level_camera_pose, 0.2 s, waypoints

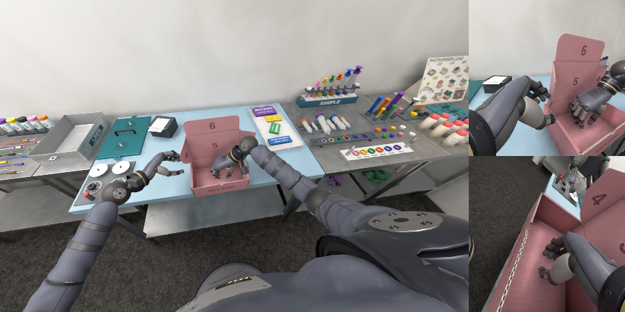R -52 615 401, -1 100 1, -100 -1 0, 26, tips 14 27 123, 21 67 125, 4 68 125, -13 70 122, -28 72 110. L -213 496 378, 72 61 34, 10 40 -91, 35, tips 15 -22 124, 20 -72 125, 4 -72 125, -12 -72 121, -27 -74 110. Base. Head -19 50. Camera 1491, 0 76 65, 100 0 0
R487654350499600501400499500026t500500500i500500500m500500500r500500500l500500500 L447624344572561534510540409035t500500500i500500500m500500500r500500500l500500500 B500500500 E500500

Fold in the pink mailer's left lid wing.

R488656350500600501400500500030t500498501i500502500m500501500 L456623347574556538521534408035i501501500m500501500r500501500 E501500
